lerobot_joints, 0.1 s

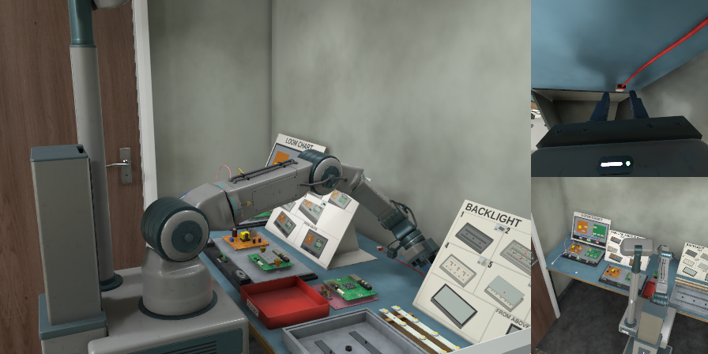R joints -10 74 5 52 -62 61 113, 792 -11 845, 29 -68 -67, 92 40 -1, 35. Torso joints 547. Base. Camera -164 -950 1431, 40 89 -23, 91 -41 0
{"j1.pos": -9.8, "j2.pos": 73.7, "j3.pos": 4.9, "j4.pos": 51.9, "j5.pos": -62.1, "j6.pos": 61.4, "j7.pos": 112.8, "grip.pos": 32, "t1.pos": 547.4, "forward.pos": 0.0, "left.pos": 0.0, "turn_left.pos": 0.0}

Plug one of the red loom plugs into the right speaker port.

{"j1.pos": -10.0, "j2.pos": 74.6, "j3.pos": 4.7, "j4.pos": 51.4, "j5.pos": -62.2, "j6.pos": 61.0, "j7.pos": 113.2, "grip.pos": 32, "t1.pos": 547.4, "forward.pos": -0.1, "left.pos": 0.0, "turn_left.pos": 0.0}
